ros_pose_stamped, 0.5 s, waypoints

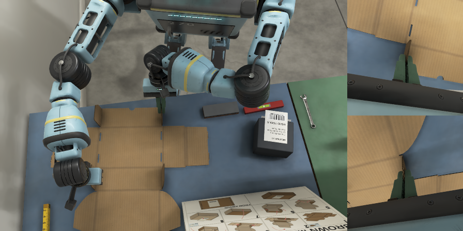R 662 -285 54, -10 -1 -100, 14 -99 0, 3. L 383 -91 58, 44 6 -90, 14 -99 1, 3. Base. Camera 836 38 1098, -38 -7 -92, -13 99 -3
right_pose: {position: {x: 0.6622, y: -0.2850, z: 0.0537}, orientation: {x: 0.996, y: 0.070, z: -0.049, w: 0.002}}
right_gripper: {position: 0.0026}
left_pose: {position: {x: 0.3828, y: -0.0911, z: 0.0580}, orientation: {x: -0.971, y: -0.070, z: -0.227, w: 0.013}}
left_gripper: {position: 0.0026}
base: {forward: 0.0000, left: 0.0000, turn_left: 0.000}

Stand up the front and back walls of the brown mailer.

right_pose: {position: {x: 0.6622, y: -0.2851, z: 0.0534}, orientation: {x: 0.996, y: 0.070, z: -0.050, w: 0.003}}
right_gripper: {position: 0.0000}
left_pose: {position: {x: 0.4000, y: -0.0832, z: 0.0681}, orientation: {x: -0.993, y: -0.073, z: -0.093, w: 0.006}}
left_gripper: {position: 0.0000}
base: {forward: 0.0000, left: -0.0001, turn_left: 0.000}
